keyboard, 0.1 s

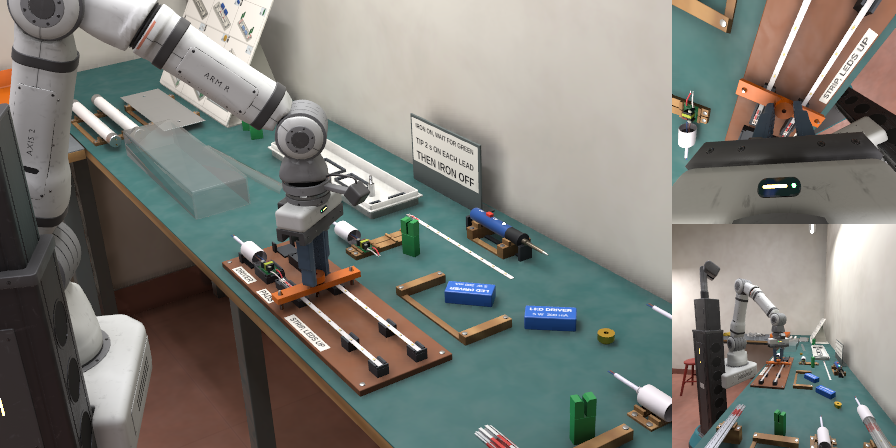R -88 710 1314, 0 100 0, -49 -1 -87, 26. Base. Camera 761, -4 43 90, 100 8 0

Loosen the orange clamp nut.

> q3 x26
